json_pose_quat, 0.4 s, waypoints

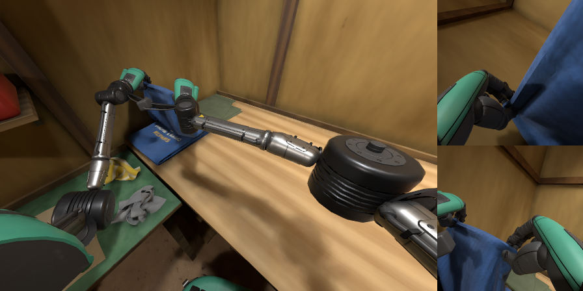R 597 331 1058, 56 58 -59, 69 7 72, 1, tips 18 44 122, 19 61 126, 5 58 126, -13 51 122, -27 53 109. L 682 536 1057, 73 36 -59, -65 9 -75, 2, tips 15 -42 123, 25 -57 126, 3 -60 127, -12 -49 122, -28 -51 109. Base. Head 17 34. Camera 149 26 1282, 70 24 -67, 29 -96 -4
{"right": {"position": [0.597, 0.331, 1.058], "rotation": [0.067, 0.516, 0.727, 0.448], "gripper": 0.001, "thumb": [0.018, 0.044, 0.122], "index": [0.019, 0.061, 0.126], "middle": [0.005, 0.058, 0.126], "ring": [-0.013, 0.051, 0.122], "little": [-0.027, 0.053, 0.109]}, "left": {"position": [0.682, 0.536, 1.057], "rotation": [0.423, -0.655, 0.605, -0.163], "gripper": 0.002, "thumb": [0.015, -0.042, 0.123], "index": [0.025, -0.057, 0.126], "middle": [0.003, -0.060, 0.127], "ring": [-0.012, -0.049, 0.122], "little": [-0.028, -0.051, 0.109]}, "base": [0.000, 0.000, 0.000], "head": [0.300, 0.600]}

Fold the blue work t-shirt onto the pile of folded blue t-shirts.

{"right": {"position": [0.571, 0.343, 1.027], "rotation": [0.050, 0.515, 0.732, 0.443], "gripper": 0.000, "thumb": [0.020, 0.071, 0.107], "index": [0.019, 0.037, 0.117], "middle": [0.005, 0.048, 0.121], "ring": [-0.013, 0.051, 0.121]}, "left": {"position": [0.656, 0.548, 1.025], "rotation": [0.413, -0.652, 0.611, -0.174], "gripper": 0.000, "thumb": [0.019, -0.072, 0.107], "index": [0.020, -0.036, 0.117], "middle": [0.004, -0.045, 0.120]}}
